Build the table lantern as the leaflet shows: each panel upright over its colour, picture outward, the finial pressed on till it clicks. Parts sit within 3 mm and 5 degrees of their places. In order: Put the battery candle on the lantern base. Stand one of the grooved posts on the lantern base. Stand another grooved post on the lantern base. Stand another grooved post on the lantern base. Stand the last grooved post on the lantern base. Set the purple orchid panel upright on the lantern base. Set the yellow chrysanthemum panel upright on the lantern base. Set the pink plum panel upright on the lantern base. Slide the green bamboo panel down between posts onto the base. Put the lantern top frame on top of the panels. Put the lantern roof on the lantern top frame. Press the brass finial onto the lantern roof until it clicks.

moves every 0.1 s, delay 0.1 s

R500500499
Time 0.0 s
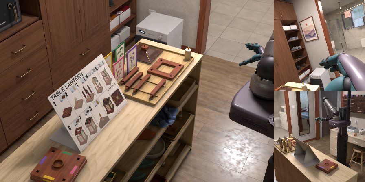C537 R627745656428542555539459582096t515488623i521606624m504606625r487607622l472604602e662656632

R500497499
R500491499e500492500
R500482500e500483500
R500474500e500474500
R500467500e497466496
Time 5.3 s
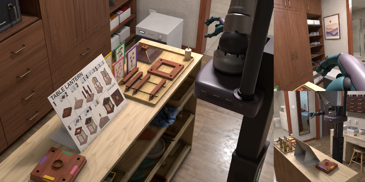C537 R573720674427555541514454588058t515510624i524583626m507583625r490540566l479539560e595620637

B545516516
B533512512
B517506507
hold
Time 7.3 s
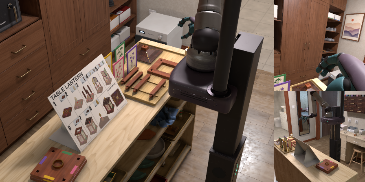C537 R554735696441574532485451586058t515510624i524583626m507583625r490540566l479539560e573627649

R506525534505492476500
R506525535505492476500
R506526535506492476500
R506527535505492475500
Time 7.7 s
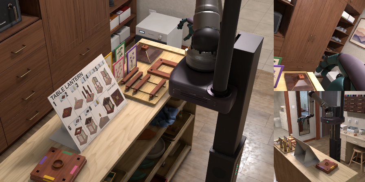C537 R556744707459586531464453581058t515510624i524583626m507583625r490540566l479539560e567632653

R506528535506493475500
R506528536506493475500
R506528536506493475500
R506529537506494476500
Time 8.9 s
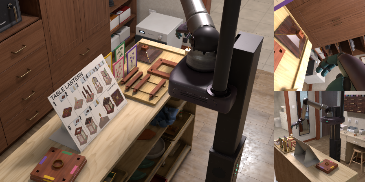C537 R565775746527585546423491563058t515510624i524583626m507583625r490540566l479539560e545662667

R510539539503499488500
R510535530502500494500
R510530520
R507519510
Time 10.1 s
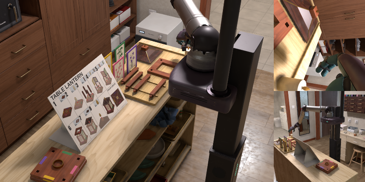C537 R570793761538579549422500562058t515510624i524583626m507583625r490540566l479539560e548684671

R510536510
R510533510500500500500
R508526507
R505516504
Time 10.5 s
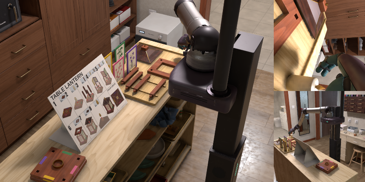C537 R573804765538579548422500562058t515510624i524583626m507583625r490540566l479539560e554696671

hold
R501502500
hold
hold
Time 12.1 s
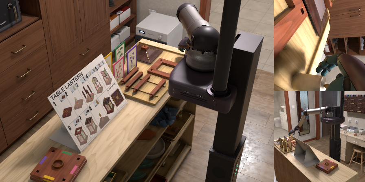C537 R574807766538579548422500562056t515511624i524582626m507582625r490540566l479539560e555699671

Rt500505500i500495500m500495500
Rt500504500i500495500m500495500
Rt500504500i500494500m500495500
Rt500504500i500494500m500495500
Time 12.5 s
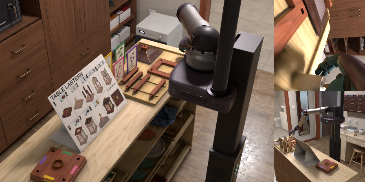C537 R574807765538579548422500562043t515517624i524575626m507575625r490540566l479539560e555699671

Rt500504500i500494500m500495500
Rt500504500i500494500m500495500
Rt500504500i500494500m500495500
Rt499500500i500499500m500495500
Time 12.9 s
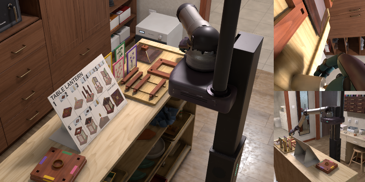C537 R574807766538579548422500562034t515520625i524569626m507569625r490540566l479539560e555699671

Rm500495500
Rt500503499i500496499m500499499
Rt501518496i499490497m499494497r500500498l500500498
Rt503531491i498484496m499488495r500500497l501500497
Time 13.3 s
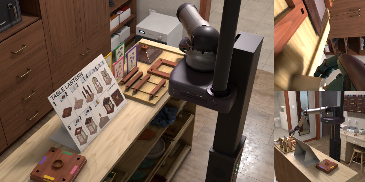C537 R574807765538579548422500562033t515519624i524568626m507567625r490540566l478539560e555699671

Rt504539486i497480494m499484493r500500497
Rr500500497l501501497
R500496499i497479493m499484493r500500497
R500490499t505536487r500500497l500500498
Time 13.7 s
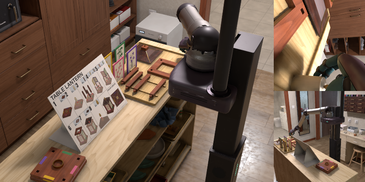C537 R574807765538579548422500562030t514523624i524568626m506566625r490540562l479540556e555699671

R500483499r500500497l500500498
R500477499
R500478499r500501497l500501498
R500485498
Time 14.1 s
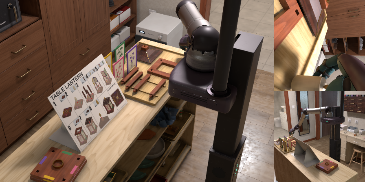C537 R574802766538579548422500562029t514522624i524568626m505566625r490540559l479540554e554695672

Rl500501498
Rr499501499l500501498
R500498499
hold
R499498497r500501499
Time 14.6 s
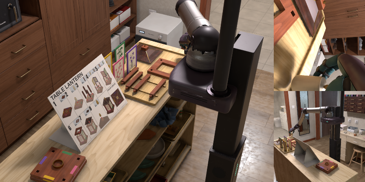C537 R574800766538579548422500562029t514522624i524568626m505566625r490541557l478542551e554691672

R493494489
R486489478500499500500
R476484465500498500500
R470480455500496500500
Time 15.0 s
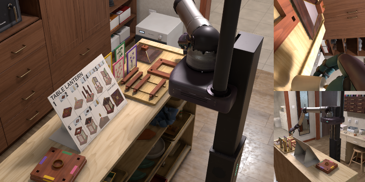C537 R571798762538579549421500562029t514522624i524568626m505566625r490542556l478542551e551689671

R465478448500493500500
R463477444500490499500
R461479441500487499500
R460482440499484500500
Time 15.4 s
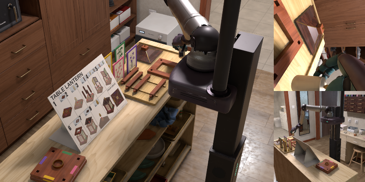C537 R558790743533578553415500553029t514522624i524568626m505566625r490542556l478542551e536674667

R459485439499481500500
R459488438499480500500
R458491438499479500500e473485484
R458493438499478500500
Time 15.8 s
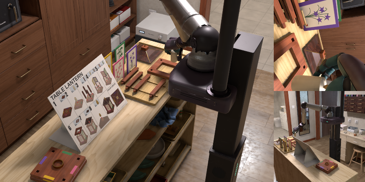C537 R545786724522578558406501534029t514522624i524568626m505566625r490542556l478542551e527666662

R458495438499478500500i497478492r500501499
R459497438499478500500
R459498438499478500500
R459499438499478500500
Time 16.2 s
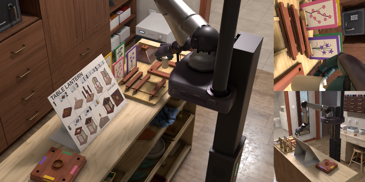C537 R533785707510579561401501514029t514522624i524568626m505566625r490543556l478542551e521664658

R459499438499478500500
R459500439499478500500
R459500439500478500500
R459500440500478500500
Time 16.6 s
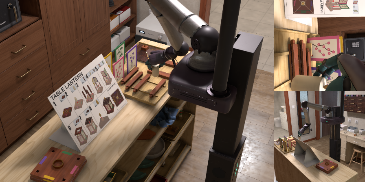C537 R519785687495579561401502489029t514522624i524568626m505566625r490543556l478542551e513662652

R459499439499478500500
R459499440499478500500
R459499440499479500500
R459500440499479500500
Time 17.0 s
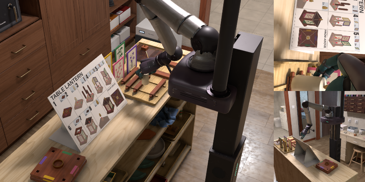C537 R504785667480579558406502465029t514522624i524568626m505566625r490543556l478542551e505662644

R459499441499478500500
R460500440499478500500t506537486i496478492m501485494
R460499441499478500500
R460500441499479500500
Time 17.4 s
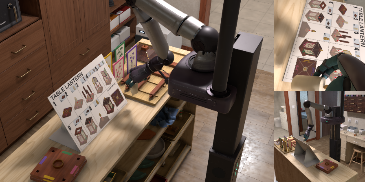C537 R489785645466580550419502441030t515522624i523568626m507566625r490543556l478542551e495660632

R459499441499479500500
R459499441499478500500
R459499441499478500500e483491459
R459499442499478500500
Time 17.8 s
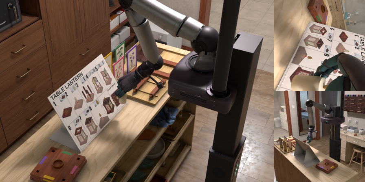C537 R475785626456580539435502424030t516522624i523568626m507566625r490543556l478542551e489657619

R459499441499478500500
R459499442499479500500
R459499442499479500500
R459499442499479499500
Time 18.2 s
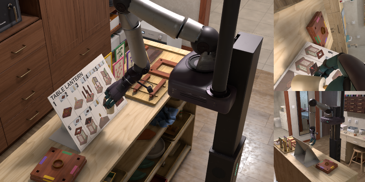C537 R461785606448581527456501410030t516522624i523568626m507566625r490543556l478542551e485655607

R459498442499478499500
R458498442499478500500
R458498443498478500500
R458499443498479500500
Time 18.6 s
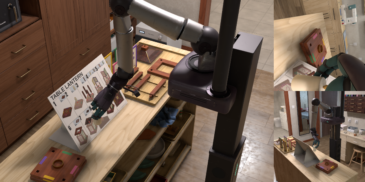C537 R447785586443582513479500402030t516522624i523568626m507565625r490543556l478542551e484654597

R458499443499479500500e494508472
R458499443499480500500t503537486m499486494e493511470
R458499442499482500500
R459499442499485500500
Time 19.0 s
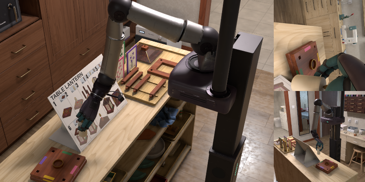C537 R433785567443582498502499400030t515522624i523568626m507566625r490543556l478542551e482656588

R459500442499488500500
R459501443499490500500
R462503446
R466506453500496501500
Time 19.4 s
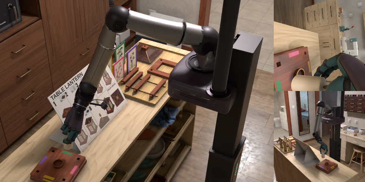C537 R421786550444582491513498401030t515522624i523568626m507566625r490543556l478542551e480661580

R476511466
R486516479
R495513490
hold
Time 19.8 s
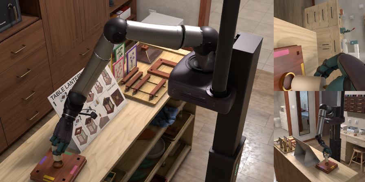C537 R413791538444582490516498401030t515522624i523568626m507566625r490543556l478542551e479670573

hold
hold
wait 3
R502500502
hold
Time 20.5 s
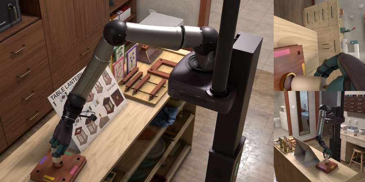C537 R413791538443582490515498401030t515522624i523568626m507566625r490543556l478542551e479671573

hold
R502499501
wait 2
R502500500
R502502500
R502505500
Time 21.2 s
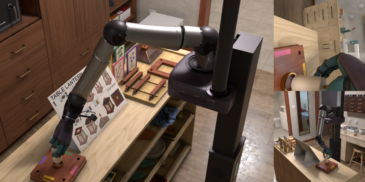C537 R413791538443582490515498401030t515522624i523568626m507566625r490543556l478542551e479671573

R501506499
R501506499500500501500
R501506499
R501506500
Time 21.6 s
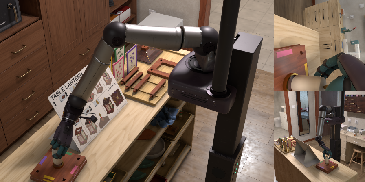C537 R413794538443582490515498401030t515522624i523568626m507566625r490543556l478542551e478673573

R501506500
R502506501
R502506500
R502505501
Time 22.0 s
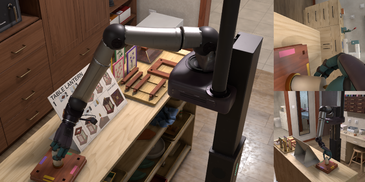C537 R413796538443581490515498401030t515522624i523568626m507566625r490543556l478542551e478675573

R501505500
R501506500
hold
hold
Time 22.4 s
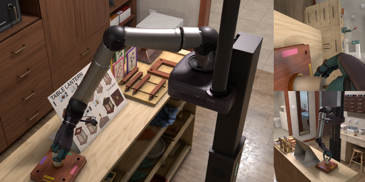C537 R413798538443581490515498401030t515522624i523568626m507566625r490543556l478542551e478677573

R502500501
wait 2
Rt503527492i499484495m499490496
R502499500t501508499i500495499m500497499
Rt500499500i500501500m500501500
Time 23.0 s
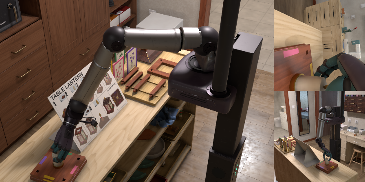C537 R413799538443581490515498401030t514522624i523568626m506566625r490543556l478542551e478678573

Rt500497500i499503500m501503500
R501499500t501496500i499505500m500506500r500500501
Rt501489500i500514500m500515500r500499502l500499501
Rt501491500i500511500m500513500r500498506l500498505
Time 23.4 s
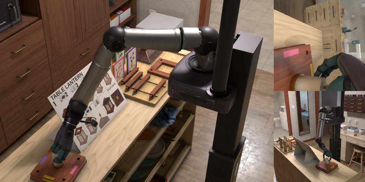C537 R413799538443581490515498401039t514518624i523573626m507571625r490543556l478542551e478678573

R502497500t500496500i501506500m500507500r500499504l500499504
R505490501r500499503l500499503
R508482502r500498503l501498503
R513471503t500501500r500498504l501499503
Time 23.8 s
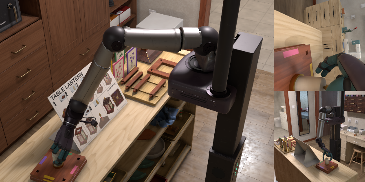C537 R413797538443581490515498401055t515511624i524581626m507581625r490541561l478540555e478675573

R516463503
R518460503r500500502l500500502
R517462503r500501501l500500501
R512474502r500501501l500500501
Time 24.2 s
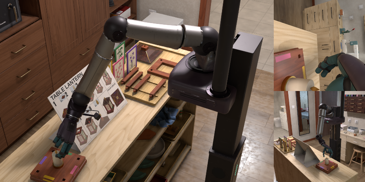C537 R418786539442581490515498401054t515512624i524581626m507581625r490539565l479538559e480662574

hold
hold
hold
hold
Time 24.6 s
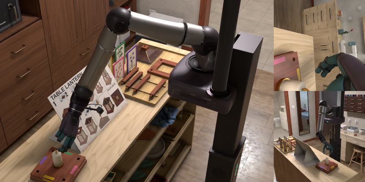C537 R420782539443581490515498401054t515512624i524581626m507581625r490540566l478539559e482659574

Ri499501500m500499500
Rt500494501i498507501m499490497
Rt500486501i495516501m498471480
Rt500480499i494520498m499465460
Rt501482498i494516497m501476457
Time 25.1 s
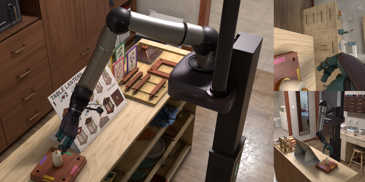C537 R420782539443581490515498401060t515502626i520594627m505559612r490540566l478539559e482659574

Rm501491475
Rm501498491
Rm500500495
hold
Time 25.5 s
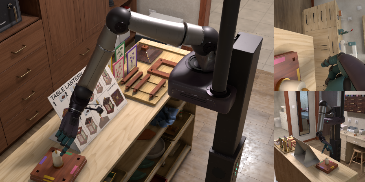C537 R420782539443581490515498401071t516488623i516606624m506543578r490540566l478539559e482659574

hold
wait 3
R509499510t499517502i499482502
R517500521500499499500
R527501535500498497500t500514501i500485501
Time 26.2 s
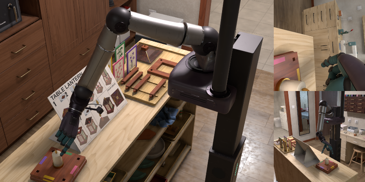C537 R421782540443581490516499401058t515496625i515595625m506543574r490540566l478539559e482658575

R533502544501496496500t500510500i500489500
R538502552501495493500t500510500i500489500
R540502555502493490500t500512500i500489500
R541502557503491488500t500510500i500495500
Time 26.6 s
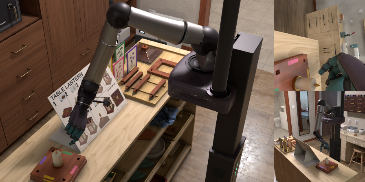C537 R429782552446583489519499402038t515510625i515581626m506543574r490540566l478539559e482656580

R542503558504489486500t500501499i500496499
R542503559504488485500t501512498i502484497m500500498r500500498l501501499
R542502559505488485500t500502500i500496500m501500500r500500501l501500500
R542502559505488485500t501514498i501488498m500500498r500500499l500500499
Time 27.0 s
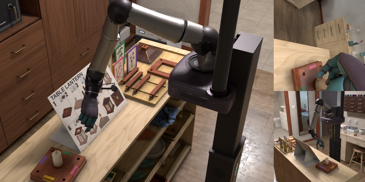C537 R444784573461591486531499405019t515522624i516568624m506543573r490540565l479539559e482655587

R543503558506488485500t500496500i499508501m500500501r500500501l500500501
R543503558506488485500i499507501
R542503558507488485500t499493501
R541503558508488486500
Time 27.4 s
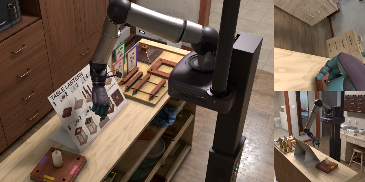C537 R458785592478597488543499410022t515521624i515573625m506543574r490540566l479539559e481658590

R542503558508488486500
R542503557508488487500
R542503557509488487500
R542503557509488487500
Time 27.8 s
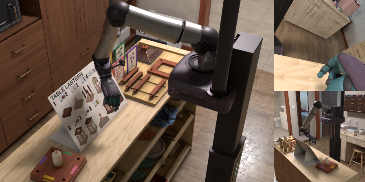C537 R470786609492599494553499415024t515519624i515574626m506543574r490540566l479539560e480661592

R541503557510488488500
R542503556510488488500
R542503556510488488500
R542503556511488489500
